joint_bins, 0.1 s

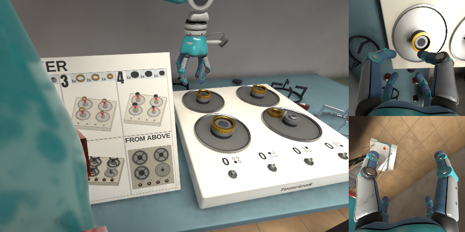R joints 91 103 -77 134 -70 86 -11, 304 -368 347, 1 1 -100, -49 -87 -1, 126, tips 0 -73 123, 72 0 123, 0 72 123, -72 0 123. L joints 53 69 -62 91 -97 78 -42, 467 403 136, -1 0 -100, 25 -97 0, 58, tips 0 36 123, 36 0 123, 0 -36 123, -36 0 123. Torso joints 533. Base. Head 52 38. Camera 130 68 340, 49 62 -61, 78 -62 0

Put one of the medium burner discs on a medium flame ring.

128 128 128 128 128 128 128 255 128 128 128 128 128 128 128 128 128 128 128 128 122 136 129 125 131 123 116 120 128 128 128 128 128 128 128 128 128 128 128 128 128 128 128 128 128 128
